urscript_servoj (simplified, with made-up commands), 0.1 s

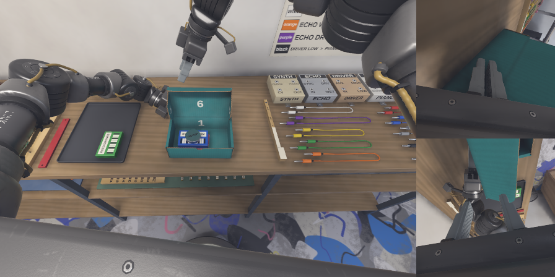R joints 109 -10 -102 56 -62 35 71, 581 137 266, -4 42 -90, -99 -11 -1, 42. L joints 80 29 -121 59 -7 61 -36, 599 149 41, -19 -86 -47, -11 -46 88, 5. Torso joints 734. Base. Head 7 55. Camera 122 9 599, 57 7 -82, 12 -99 0
right: servoj([1.9005, -0.1737, -1.7827, 0.9766, -1.0765, 0.6048, 1.2420])
right: rq_move(157)
left: servoj([1.3896, 0.5060, -2.1154, 1.0338, -0.1291, 1.0698, -0.6367])
left: rq_move(243)
set_torso([0.734])
set_base([0.000, 0.000, 0.0000])
set_head([0.1199, 0.9588])

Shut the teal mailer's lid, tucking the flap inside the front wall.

right: servoj([1.8814, -0.1672, -1.7802, 0.9921, -1.0688, 0.5817, 1.2446])
left: servoj([1.3896, 0.5052, -2.1154, 1.0326, -0.1293, 1.0704, -0.6363])
left: rq_move(237)
set_base([0.000, 0.000, 0.0003])
